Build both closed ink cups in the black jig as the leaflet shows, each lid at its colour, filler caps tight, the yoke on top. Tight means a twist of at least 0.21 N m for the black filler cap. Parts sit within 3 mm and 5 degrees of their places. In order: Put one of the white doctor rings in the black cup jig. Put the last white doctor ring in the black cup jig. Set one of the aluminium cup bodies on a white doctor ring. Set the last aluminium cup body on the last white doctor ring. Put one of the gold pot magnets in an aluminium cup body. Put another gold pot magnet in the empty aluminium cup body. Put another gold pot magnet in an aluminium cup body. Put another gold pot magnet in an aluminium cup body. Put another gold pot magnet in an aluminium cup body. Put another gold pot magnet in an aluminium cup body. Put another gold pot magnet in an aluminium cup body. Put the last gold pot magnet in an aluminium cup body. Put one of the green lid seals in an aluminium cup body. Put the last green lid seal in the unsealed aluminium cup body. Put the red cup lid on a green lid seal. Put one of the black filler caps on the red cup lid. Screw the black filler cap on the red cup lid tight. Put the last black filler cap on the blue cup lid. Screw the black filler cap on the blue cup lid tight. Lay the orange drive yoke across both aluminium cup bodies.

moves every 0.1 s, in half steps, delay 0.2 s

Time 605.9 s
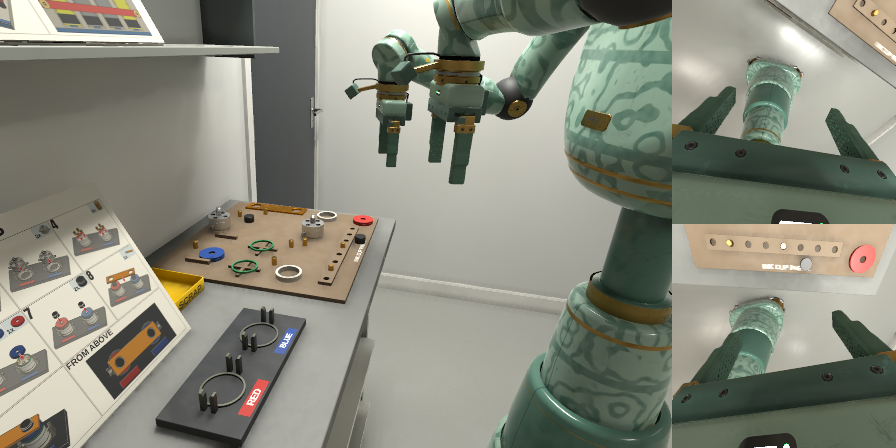C523 R527559485500600500497500600110e595525497 L540544413500600501496499600110e551484341

hold
B501497498
B504491492
B507482484
R498502506 B510472476
L499500508 B513463469
B516455462
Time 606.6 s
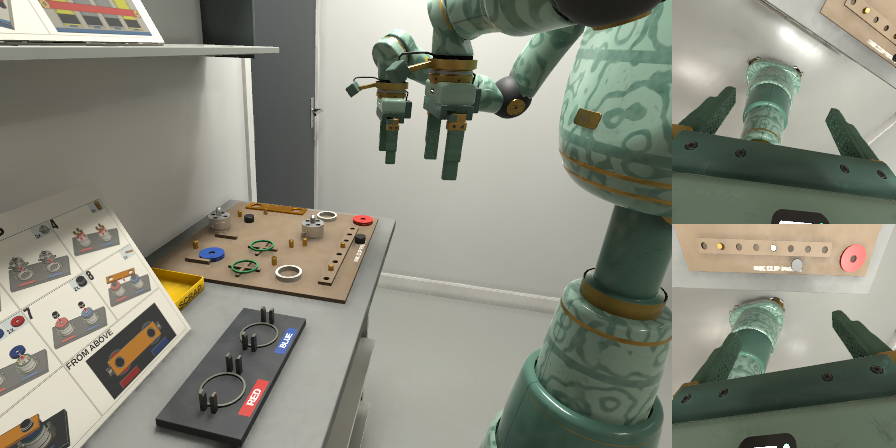C523 R528558493500600500500500600110e595525502 L538544420500600501499499600110e548484346

B519448457
B521442452
B522438448
B522434444
B522433443
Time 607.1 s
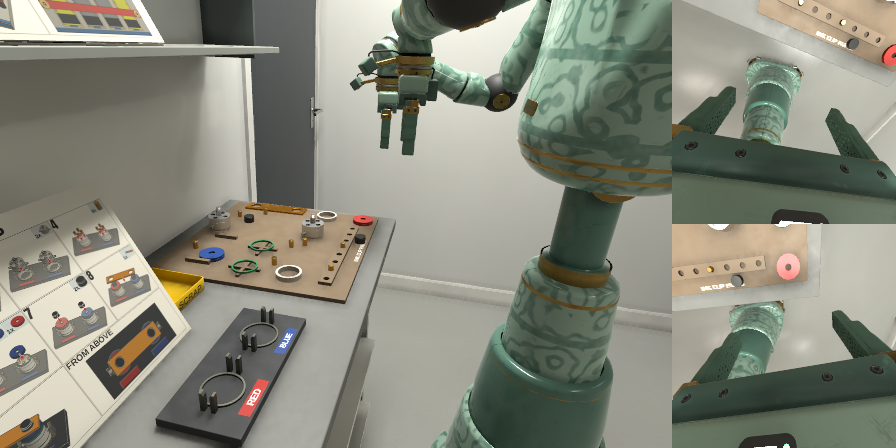C523 R531558533500600500515500599110e600525529 L531544459500600501514499599110e531484382

B523432443
B523434445
B522437448
B520442451
B518448456
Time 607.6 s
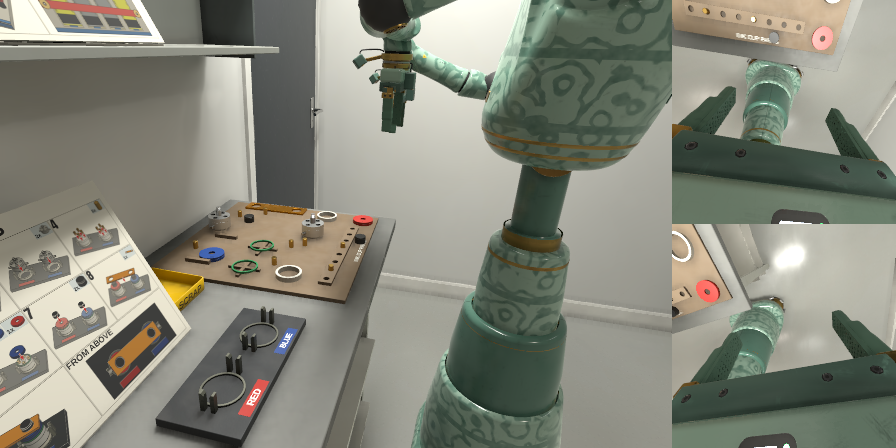C523 R547559585500600500535500594110e613525567 L532544513500600500534499594110e516483436

B516454462
B514462468
B511471475
B508481484
B504490492
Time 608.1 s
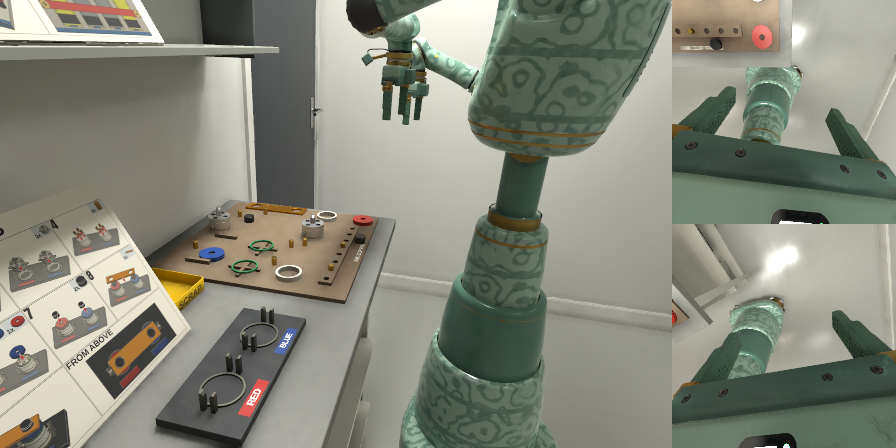C523 R564559619500600499548501588110e628525593 L539544550500600500547500588110e512483479

hold
hold
hold
hold
hold
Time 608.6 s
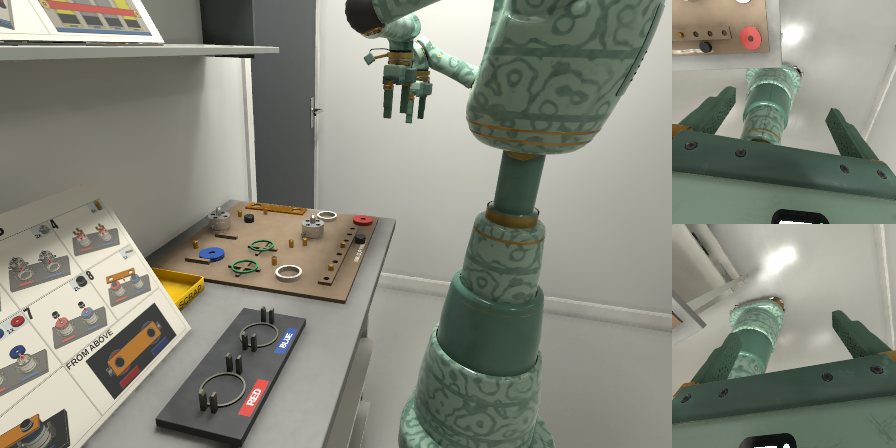C523 R567558623500600500550500587110e631525598 L540544554500600501548499587110e512483487

hold
hold
hold
hold
hold
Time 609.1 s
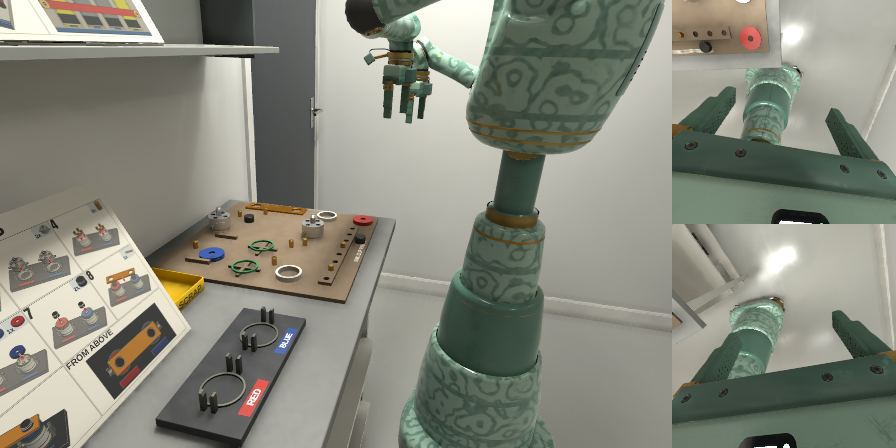C523 R567558623500600500550500587110e631525598 L540544555500600501548499587110e512483487

R517500485500494500500 L479488493500514500464
R535498467500486500500 L458478487500528500500
R553498451500478500500 L445470481500536500500
R563498444500474500500 L443470480500538500500
R563500444500474500500e575500488 L441470480500538500500
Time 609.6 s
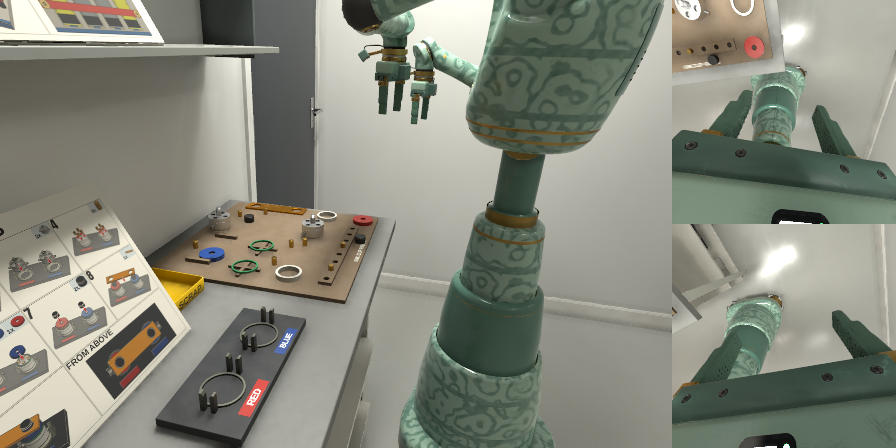C523 R571558619500600500544500590110e635526597 L534541553500600501559499581074e511482485

R555500452500476500500 L441468481500538500500
R542500461500482500500 L438468483499538502500
R531500474501488498500 L439470481499538502500
R516500487 L441470481498538499500
L441470481498538499500
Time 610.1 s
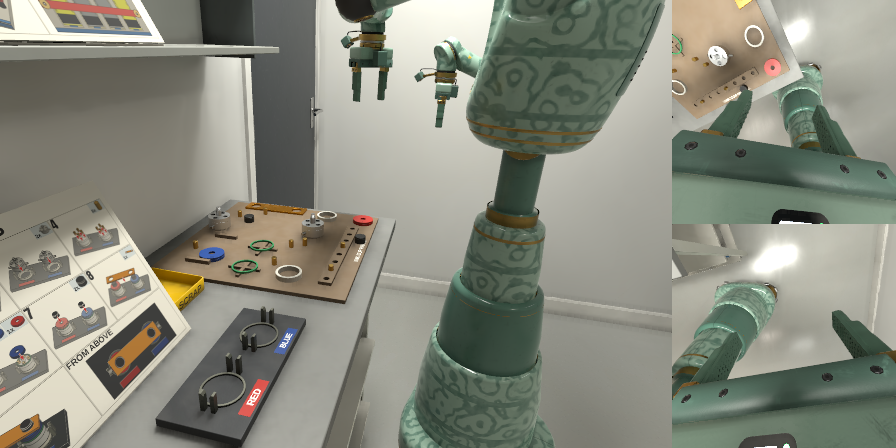C523 R585558606499600500525500597110e652526593 L519533548500600501583500556074e507478477

L440470483500538500500
R500500500 L439470481500538500500
R501500498 L441470481499538502500e496496483
L442470482499538502500
L452474484500532500500
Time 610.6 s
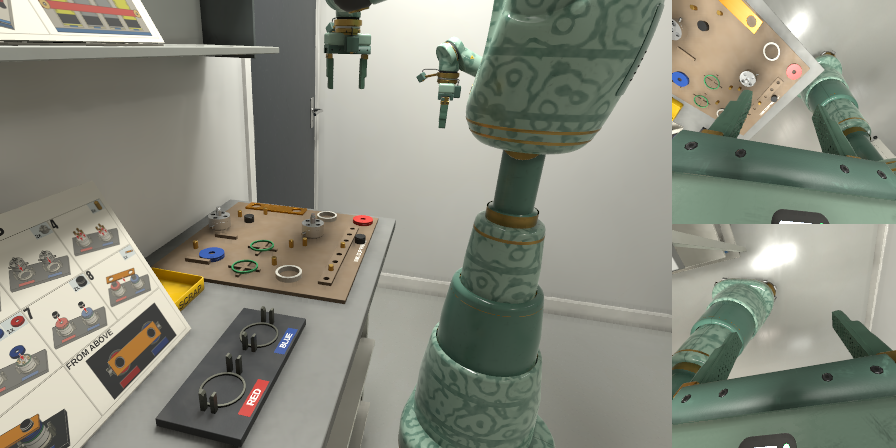C523 R586558606500600500523500597110e654526593 L503525543501600500597499524074e504475471

L462478488500524500500
L477488493499514502500
hold
hold
hold
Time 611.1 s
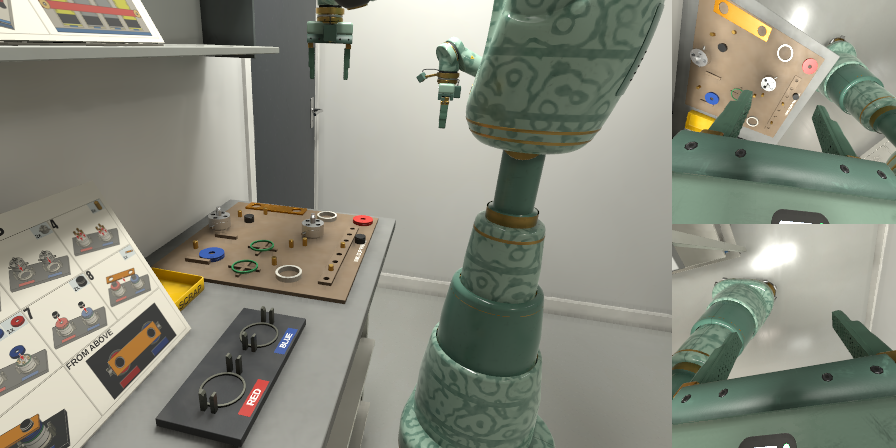C523 R586559605500600500523500597110e654526593 L493520540500600500600500502074e504473469

R500500500 L500502500
R500506500e498512490 L500506500e498502499
R500514500e493524482 L500514500e496506498
R501522498e491534479 L501522498e496512498
R501530498e493540482 L501530498e496520498
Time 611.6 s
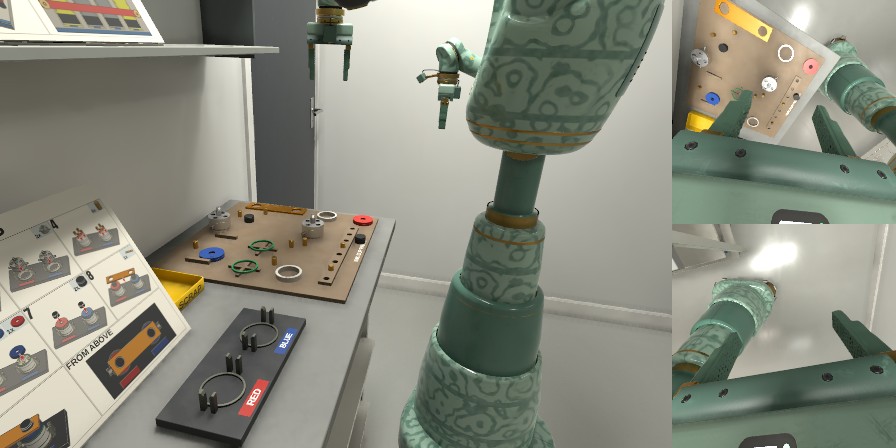C523 R586560605500600500523500597110e654527592 L493522540500600500600500502074e503473469

R503538499e493548482 L502536501e496528498
R502544501e491552481 L502544501e496534500
R500550500e489554474 L500550500e496540498
R501554498e487554469 L500554500e498542499
R501550498e489552474 L501550498e496542498
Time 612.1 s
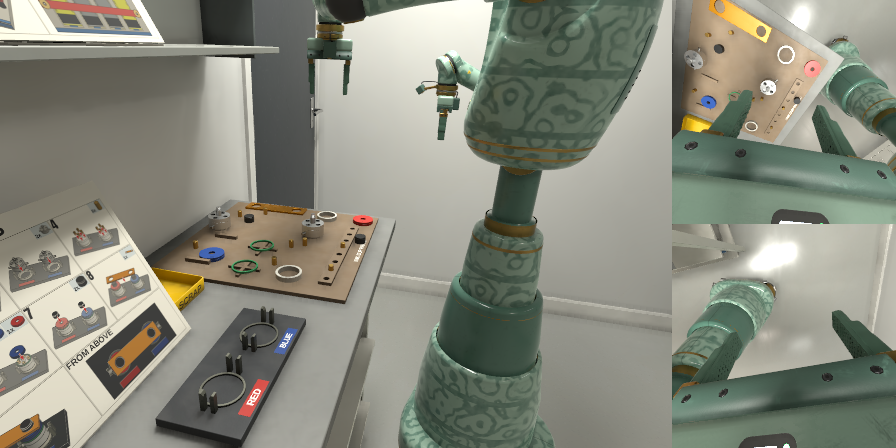C523 R586569606500600500523500597110e652538586 L493531540500600500600500502074e503479468

R500546500e491550481 L501546498e496540498
R502544501500500500500e492548488 L500544500e496540498
R502544501e493548491 L500544500e496540500
R501544498e494548493 L500544500e496540500
R500544500e492548492 L500544500501500498500e496542500
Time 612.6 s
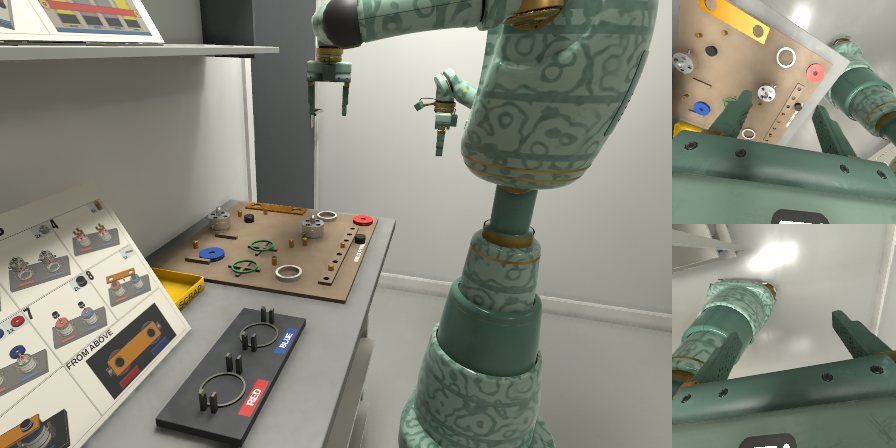C523 R586582605500600500524500597110e649551580 L493544540500600500600500502074e502490468

R500542500e495546496 L500542500e496542500
R500544500e494546493 L501544498e496540500
R502542501e495546496 L501542498e494538500
R503546499e496546494 L500544500e494542500
R501544498e498544499 L502542501e493542501
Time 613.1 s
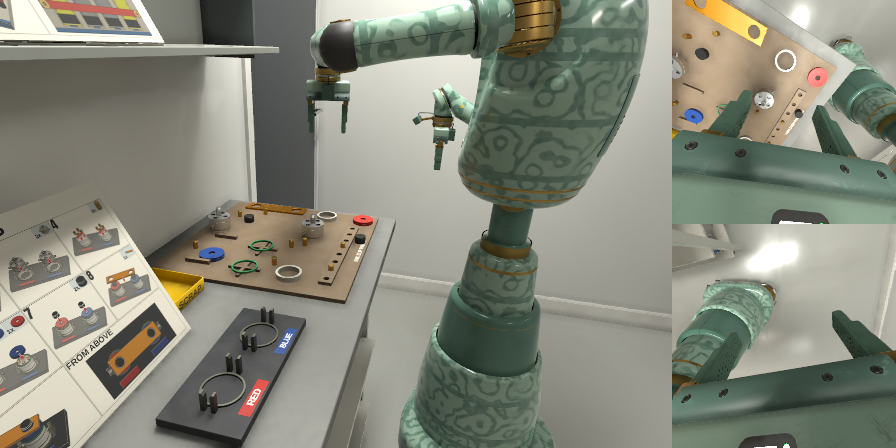C523 R586594605500600500523500597110e648564578 L493556540500600500600500502074e500501468

R501546498e497544497 L502546501e493542501
R500542500e497544501 L500544500e493540501
R500546500e496544498 L500546500e493542501
R500544500e499544502 L501542498e493542501
R501544498e498544499 L501544498e491542501
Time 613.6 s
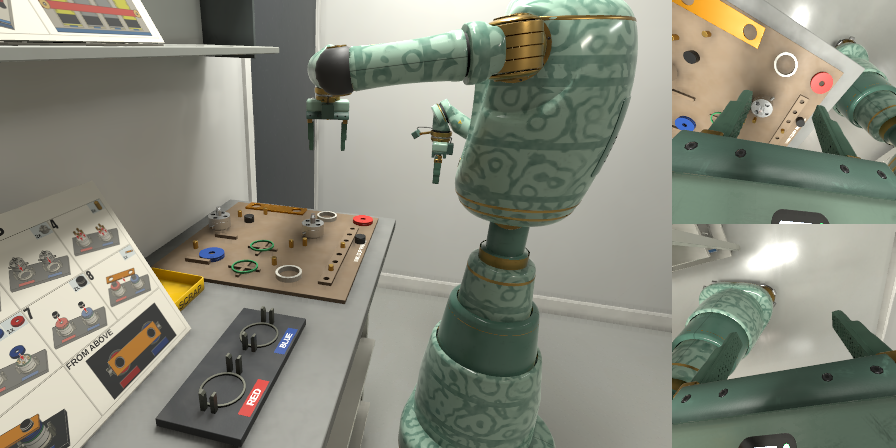C523 R586605605500600500523500597110e647576577 L493567541500600500600500502074e499512468

R503542499501500498500e500544504 L501542498e491540501
R503544499e499544502 L500544500e491542501
R500544500e498544499 L500544500e491542501
R500544500e497544497 L500544500e491542501
R500542500e498544499 L500542500e490540502
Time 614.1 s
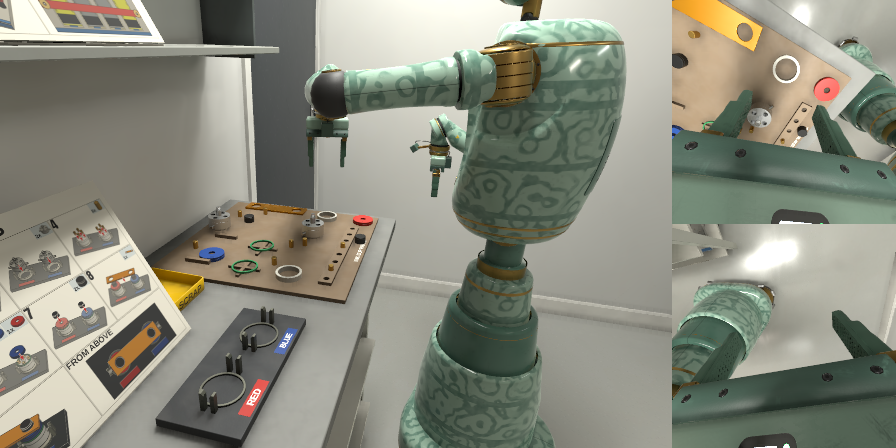C523 R586617605501600500523500597110e647587577 L493579540500600500600500502074e496522468

R500544500e499544497 L503544499e490540502
R500542500e499542497 L503542499e488538502
R503542499e499542497 L500542500e488538502
R503540499e500542500 L500542500e488538502
R500542500e498542499 L500542500e488538502
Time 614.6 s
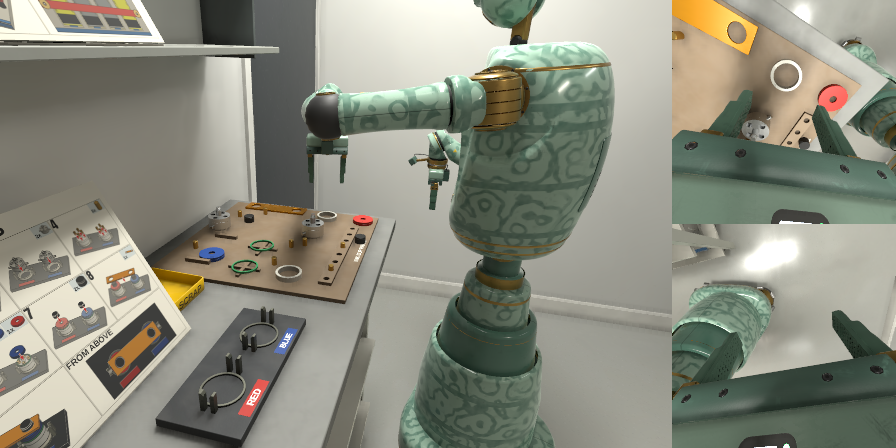C523 R586628605501600500523500597110e647598576 L493590540500600500600500502074e494533468

R500542500e497542497 L501540498e488538502
R500542500e498542495 L501540498e488538502
R500538500e499540502 L501536498e487534501
R500530500e503538514 L500530500e486530503
R500522500e505530515 L502522501e488520502
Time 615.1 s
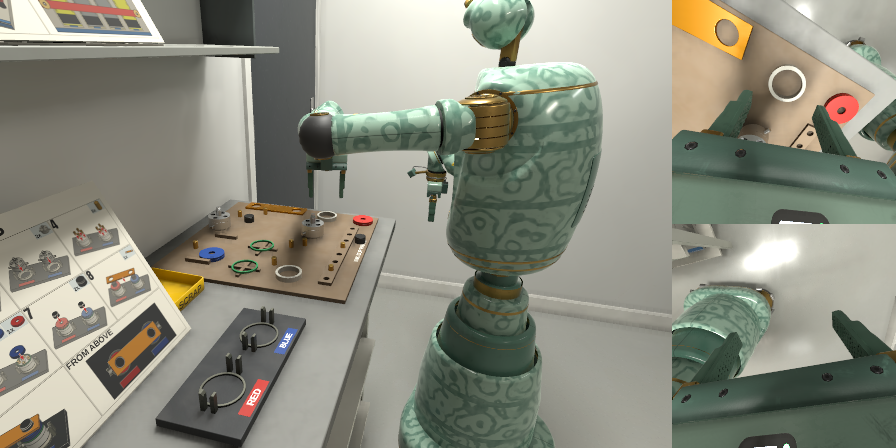C523 R586639605500600500523500597110e647610575 L493601540500600500600500502074e491543468

R500514500e503520508 L502514501e493510501
Re499508497
hold
L501500498
hold
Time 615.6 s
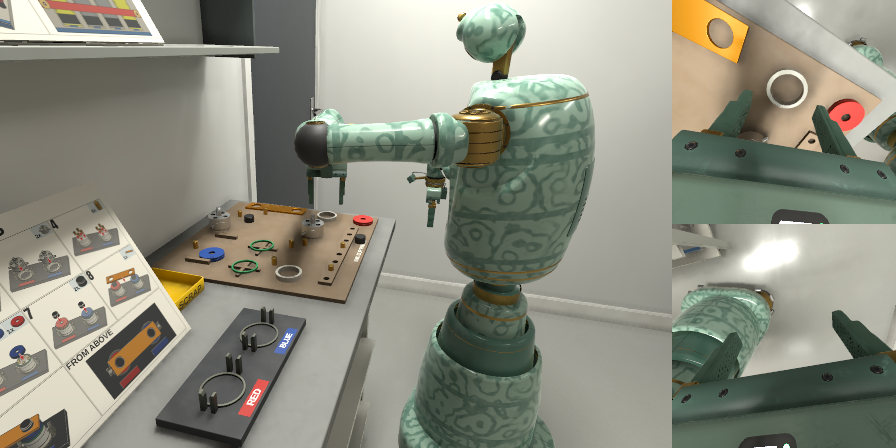C523 R586643605500600500523500597110e647616578 L493605540500600500600500502074e488547468

hold
L503516503
L504530506
L506540507
L505540504499500502500
L502534501
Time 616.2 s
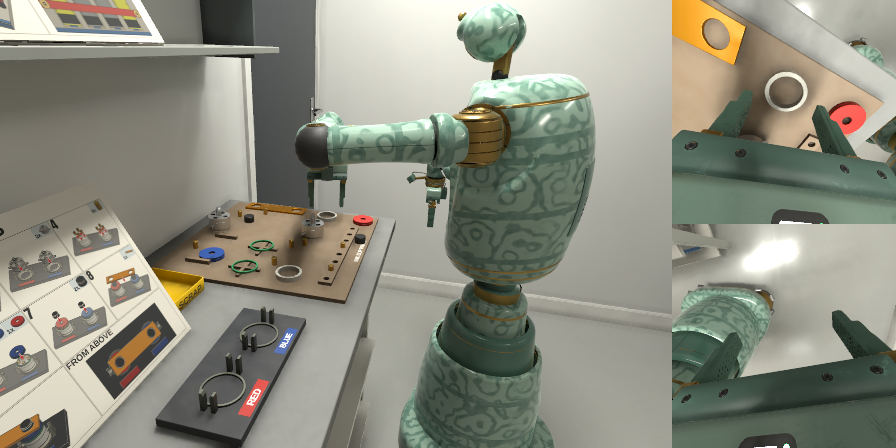C523 R586643605500600500523500597110e647616578 L493607541500600500600500502074e489549468

L500526500
L501516498
hold
L500500500
hold
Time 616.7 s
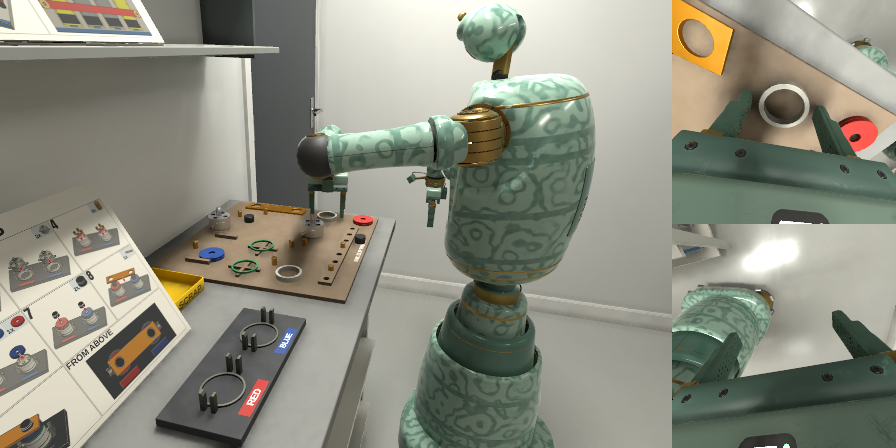C523 R586643605500600500523500597110e647616578 L494616542500600500600500502074e489554470

L500500500500500500460
L500500500500500500460
L501500498500500500460
L503500499500500500490
L502500501500500500490
L500500500500500500490
hold
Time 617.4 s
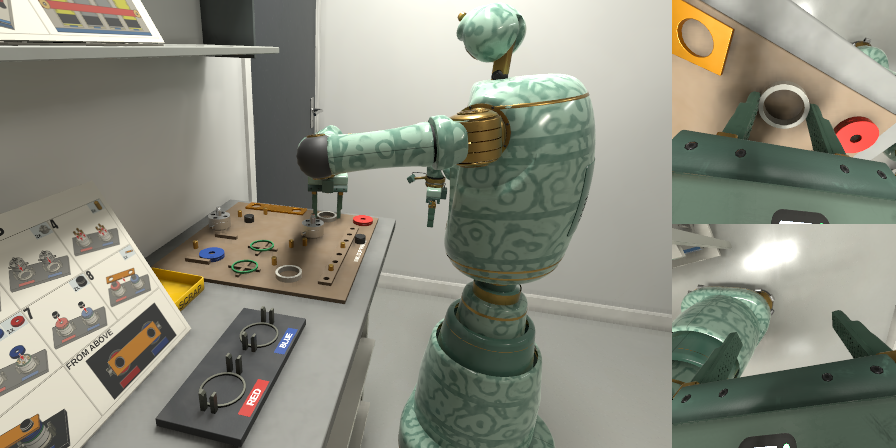C523 R586643605500600500523500597110e647616578 L494616542500600500600500502057e489554469

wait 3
L501482498
L502462496
L497438486500502500500
L495426470
L489426443500504500500
